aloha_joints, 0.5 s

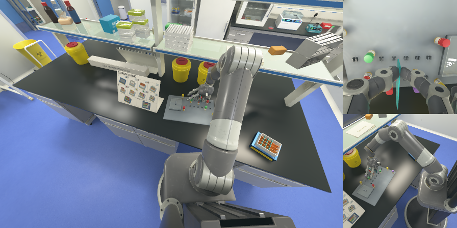R joints 17 45 2 91 -6 52 -111, 650 -124 137, 3 11 -99, 23 97 12, 0, tips 0 -12 175, 30 109 170, 0 8 177, -30 108 169. Torso joints 827. Base. Camera 11 153 892, 55 -2 -83, -4 -100 0
[0.289, 0.782, 0.039, 1.592, -0.108, 0.902, -1.932, 0.00, 0.000, -0.012, 0.175, 0.030, 0.109, 0.170, 0.000, 0.008, 0.177, -0.030, 0.108, 0.169, 0.827, 0.000, 0.000, 0.000]

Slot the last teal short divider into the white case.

[0.463, 0.684, 0.020, 1.757, -0.073, 0.865, -2.030, 0.00, 0.000, -0.001, 0.170, 0.030, 0.103, 0.173, 0.000, -0.012, 0.168, -0.030, 0.095, 0.176, 0.827, 0.000, 0.000, 0.000]
